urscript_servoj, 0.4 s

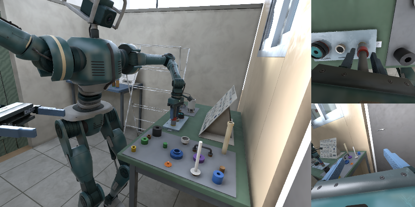R joints -2 125 -67 129 68 71 4, 320 -362 264, 82 57 -4, 57 -82 0, 110. L joints 98 75 -123 122 78 -67 42, 343 326 74, 0 -2 -100, -12 -99 2, 44. Torso joints 405. Base. Camera 759 -516 458, -53 79 -31, 82 57 7
servoj([-0.0302, 2.1847, -1.1699, 2.2561, 1.1929, 1.2438, 0.0717]) # right
rq_move(0) # right
servoj([1.7102, 1.3159, -2.1421, 2.1344, 1.3682, -1.1692, 0.7295]) # left
rq_move(154) # left
set_torso([0.405])
set_base([0.000, 0.000, 0.0000])

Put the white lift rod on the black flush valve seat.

servoj([-0.0304, 2.1837, -1.1710, 2.2555, 1.1922, 1.2447, 0.0708]) # right
servoj([1.7381, 1.3342, -2.1213, 2.1535, 1.3933, -1.2109, 0.7211]) # left
set_base([0.000, 0.000, 0.0001])
